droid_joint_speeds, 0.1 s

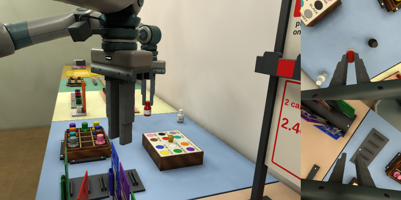R joints 113 52 -101 116 -74 90 -147, 525 -271 168, 0 0 -100, -50 87 0, 26. L joints 109 28 -113 83 -72 79 -61, 687 174 110, 0 0 -100, -93 37 0, 18. Torso joints 615. Base. Camera 476 -702 353, 24 94 -25, 97 -24 3

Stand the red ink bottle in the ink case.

[0.00, 0.00, 0.00, 0.00, 0.00, 0.00, 0.00, 0.80, 0.30, -0.03, -0.07, 0.63, 0.12, -0.14, 1.05, 1.00, 0.000, 0.000, 0.000, 0.00]
